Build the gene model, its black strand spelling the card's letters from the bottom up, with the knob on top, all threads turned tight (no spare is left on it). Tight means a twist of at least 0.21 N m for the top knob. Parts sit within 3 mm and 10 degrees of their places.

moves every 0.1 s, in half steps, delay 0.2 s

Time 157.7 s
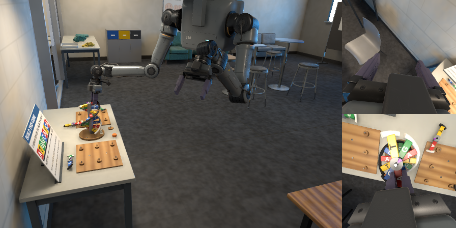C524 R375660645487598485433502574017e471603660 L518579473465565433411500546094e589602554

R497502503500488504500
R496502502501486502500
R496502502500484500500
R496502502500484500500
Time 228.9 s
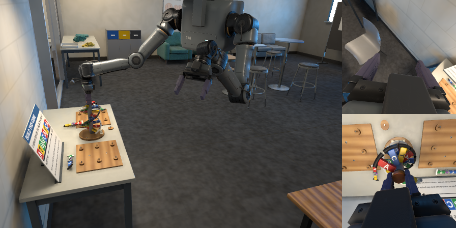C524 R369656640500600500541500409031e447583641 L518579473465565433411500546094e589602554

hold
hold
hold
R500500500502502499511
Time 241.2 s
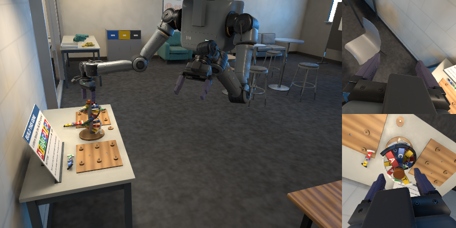C524 R371649640496600499583503444089e452591651 L518579473465565433411500546094e589602554

R573464512493500534500e620570568
R577464513493500534500e633556546
R555476511494500531500e621536488
R532490508496500526500
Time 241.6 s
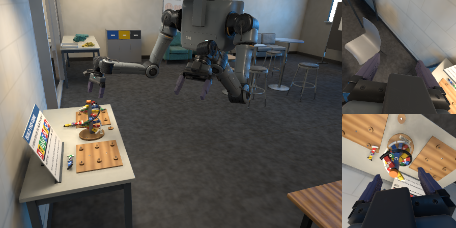C524 R384641642472596494580520443094e476605664 L518579473465566433411500546094e589602554

R514498503497502514500
hold
R497500503501500502500
hold
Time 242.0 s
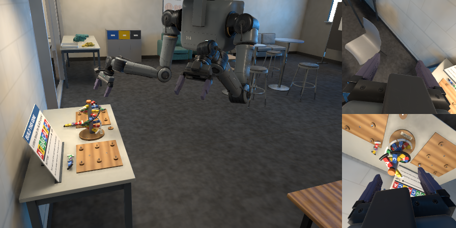C524 R389639643461592491577528442094e489607655 L518579473466565433411500546094e589602554

R502502499
hold
hold
hold
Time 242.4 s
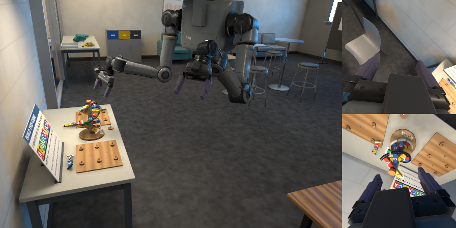C524 R389640644460591492577528442094e490607654 L518579473465565433411500546094e589602554

hold
hold
hold
hold
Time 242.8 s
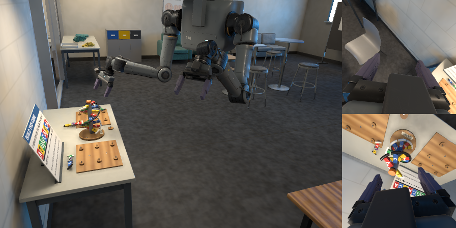C524 R389640644460591492577528442094e490607654 L518579473465565433411500546094e589602554

hold
hold
hold
hold
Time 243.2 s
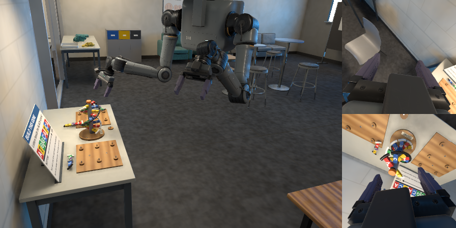C524 R389640644460591492577528442094e490607654 L518579473465565433411500546094e589602554

done
